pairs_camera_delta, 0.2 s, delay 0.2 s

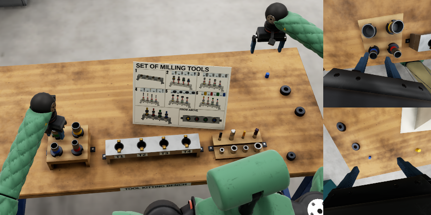R 458 -255 1842, 0 57 82, -100 5 -3, 110. L -424 108 1675, 1 57 82, 96 22 -16, 47. Base. Camera 2426, 0 -57 -82

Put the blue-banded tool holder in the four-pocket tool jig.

R: position x=+0 y=-1 z=+0 rotation rx=+0.1 ry=+0.0 rz=+0.0 | L: position x=-16 y=+32 z=+16 rotation rx=-0.5 ry=-7.1 rz=-9.6 | base forward=+0 left=+0 turn_left=+0.0
